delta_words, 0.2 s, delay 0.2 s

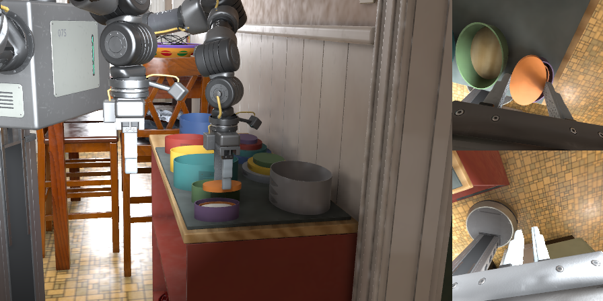R -161 245 897, 0 100 0, 16 0 -99, 15. L 0 359 1194, 0 100 1, 28 1 -96, 57. Base. Camera 451, 1 23 97, 100 -2 0

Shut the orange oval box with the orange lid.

R right 0 L left 11 down 17 near 26 cw 6 close 11 B500500500
